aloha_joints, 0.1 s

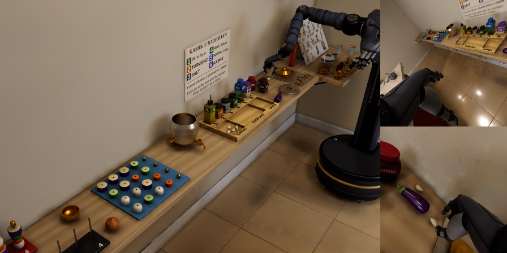R joints 68 98 -98 110 -135 77 -68, 320 -611 56, -9 -1 -100, 8 -100 0, 19, tips 15 23 124, 15 71 126, 6 43 74, -10 40 66, -22 39 60. L joints 86 18 -54 99 60 -102 45, 545 15 367, 0 0 -100, -93 37 0, 96, tips 15 12 123, 21 -106 124, 4 -106 125, -13 -107 122, -28 -104 102. Torso joints 675. Base. Camera 2626 462 1192, -68 -51 -53, -60 80 1
[1.497, 0.319, -0.939, 1.723, 1.046, -1.772, 0.785, 1.00, 0.015, 0.012, 0.123, 0.021, -0.106, 0.124, 0.004, -0.106, 0.125, -0.013, -0.107, 0.122, -0.028, -0.104, 0.102, 1.183, 1.704, -1.702, 1.923, -2.352, 1.336, -1.191, 0.19, 0.015, 0.023, 0.124, 0.015, 0.071, 0.126, 0.006, 0.043, 0.074, -0.010, 0.040, 0.066, -0.022, 0.039, 0.060, 0.675, 0.000, 0.000, 0.000]

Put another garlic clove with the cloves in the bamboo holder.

[1.497, 0.318, -0.939, 1.722, 1.046, -1.771, 0.785, 1.00, 0.015, 0.012, 0.123, 0.021, -0.106, 0.124, 0.004, -0.106, 0.125, -0.013, -0.107, 0.122, -0.028, -0.104, 0.102, 1.160, 1.683, -1.723, 1.901, -2.368, 1.304, -1.161, 0.19, 0.015, 0.023, 0.124, 0.015, 0.071, 0.126, 0.006, 0.043, 0.074, -0.010, 0.040, 0.066, -0.021, 0.039, 0.060, 0.675, 0.000, 0.000, 0.000]
